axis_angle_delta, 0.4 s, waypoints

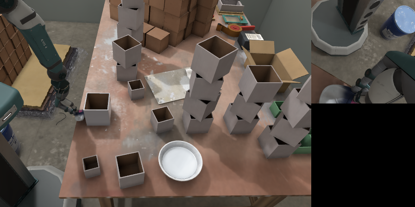R 188 362 821, 57 19 -80, -76 -24 -60, 0, tips 12 36 124, 23 45 124, 5 49 126. Base. Camera 780 -154 1709, -23 63 -74, 91 42 8

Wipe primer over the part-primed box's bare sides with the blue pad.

position: -1.7 1.9 8.8; rotation: -0.69 -0.43 -0.58 0.4; thumb: 0.5 1.7 -0.6; index: -0.4 -0.8 -0.3; middle: 0.0 -0.7 -0.4
base: 0.0 0.0 0.0
